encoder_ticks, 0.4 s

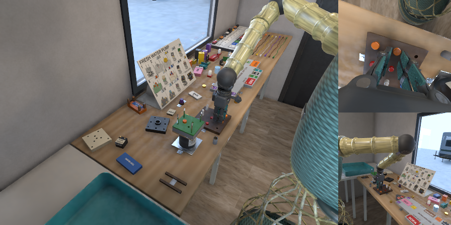R joints 105 50 46 132 -105 -60 -95, 506 -201 46, -1 0 -100, 4 100 0, 26. Torso joints 712. Base. Camera 283 644 744, 41 -66 -63, -85 -53 0
3239,2617,2576,3552,851,1362,962,26,712,0,0,2048

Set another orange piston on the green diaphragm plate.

3233,2613,2573,3549,840,1368,967,26,712,0,0,2048
